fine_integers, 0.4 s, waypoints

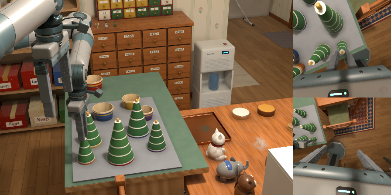R 511 -111 479, 0 0 -100, 0 -100 0, 128. L 432 245 126, 0 0 -100, 0 -100 0, 29. Base. Camera 874 -953 947, -14 87 -47, 99 14 -3
51065,-11103,47919,31400,-2,-29,12800,43176,24534,12629,-31401,-1,24,2946,0,0,0

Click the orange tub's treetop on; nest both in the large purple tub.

51064,-11085,47909,31410,-5,-26,12800,43121,24549,12280,-31424,-5,12,2946,-6,-18,-7
